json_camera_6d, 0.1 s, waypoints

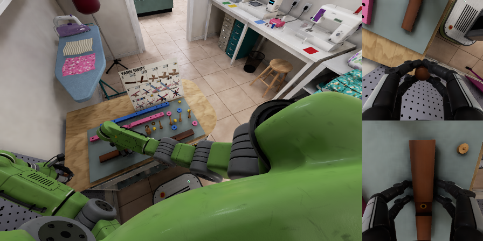R -338 178 779, 0 51 86, 41 78 -47, 53, tips 18 -34 146, 18 35 146, -18 35 146, -18 -34 146. L -511 254 536, 0 51 86, 74 58 -35, 0, tips 19 5 146, 18 -8 145, -18 -13 147, -18 12 146. Base. Camera 785, 0 -51 -86
{"right": {"position": [-0.338, 0.178, 0.779], "rotation": [0.912, -0.352, 0.212, 0.411, 0.784, -0.465], "gripper": 0.053, "thumb": [0.018, -0.034, 0.146], "index": [0.018, 0.035, 0.146], "middle": [-0.018, 0.035, 0.146], "ring": [-0.018, -0.034, 0.146]}, "left": {"position": [-0.511, 0.254, 0.536], "rotation": [0.674, -0.634, 0.379, 0.739, 0.579, -0.345], "gripper": 0.000, "thumb": [0.019, 0.005, 0.146], "index": [0.018, -0.008, 0.145], "middle": [-0.018, -0.013, 0.147], "ring": [-0.018, 0.012, 0.146]}, "base": [0.000, 0.000, 0.000]}

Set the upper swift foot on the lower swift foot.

{"right": {"position": [-0.338, 0.167, 0.762], "rotation": [0.915, -0.345, 0.208, 0.403, 0.788, -0.465], "gripper": 0.053, "thumb": [0.018, -0.035, 0.146], "index": [0.018, 0.034, 0.146], "middle": [-0.018, 0.035, 0.147], "ring": [-0.018, -0.034, 0.147]}, "left": {"position": [-0.510, 0.254, 0.536], "rotation": [0.674, -0.634, 0.379, 0.739, 0.579, -0.345], "gripper": 0.000, "thumb": [0.018, 0.001, 0.144], "index": [0.018, -0.003, 0.143], "middle": [-0.018, -0.003, 0.143], "ring": [-0.018, 0.003, 0.143]}, "base": [0.000, 0.000, 0.000]}
